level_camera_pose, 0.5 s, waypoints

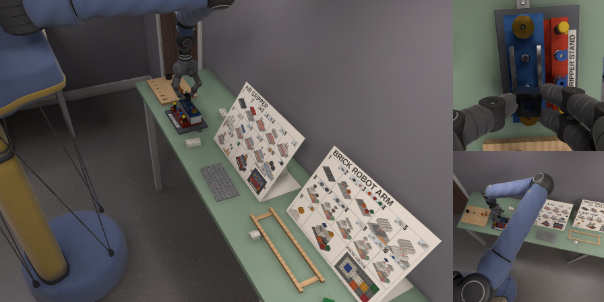R -156 875 1439, 0 100 0, -94 0 -34, 23, tips 0 -23 176, 15 22 178, -15 22 178. Base. Camera 1004, 2 65 76, 100 -4 0
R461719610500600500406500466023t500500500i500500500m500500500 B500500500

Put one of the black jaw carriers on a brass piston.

R461721609500600499410500457008t500514495i500490497m500490496
